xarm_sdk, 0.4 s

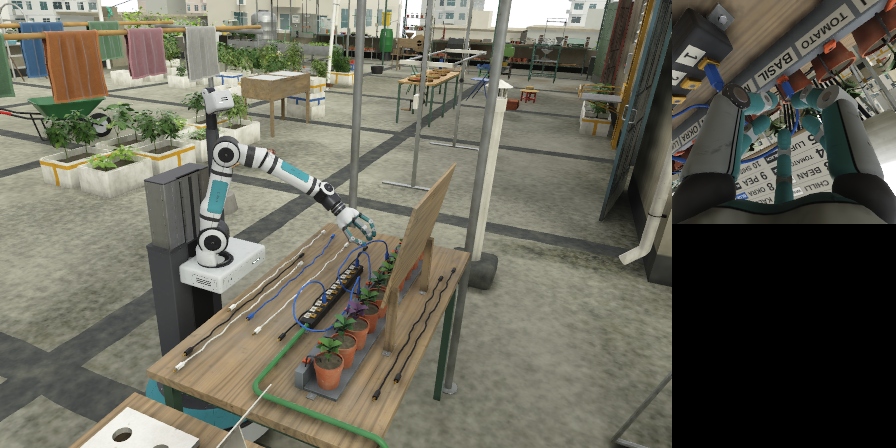R 621 242 141, 77 1 -64, 64 0 77, 42, tips 0 -25 146, 24 -7 146, 18 25 147, -18 25 146, -25 -7 146. Base. Camera 1239 -1428 983, -38 83 -40, 91 42 3
arm.set_servo_cartesian([621.2, 242.0, 141.0, 129.5, -0.2, 90.3])
arm.set_gripper_position(223)
arm.move_thumb(0.0, -25.0, 146.2)
arm.move_index(24.5, -7.2, 146.0)
arm.move_middle(18.2, 24.6, 147.0)
arm.move_ring(-17.8, 25.0, 146.4)
arm.move_little(-24.5, -7.2, 146.0)
base.move(0.0, 0.0, 0.0)

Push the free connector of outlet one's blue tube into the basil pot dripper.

arm.set_servo_cartesian([615.4, 242.4, 144.7, 129.8, -0.2, 90.2])
arm.set_gripper_position(198)
arm.move_thumb(0.0, -26.2, 146.9)
arm.move_index(24.6, -6.9, 145.6)
arm.move_middle(16.2, 21.6, 146.0)
arm.move_ring(-15.8, 21.0, 146.4)
arm.move_little(-24.8, -7.6, 146.2)
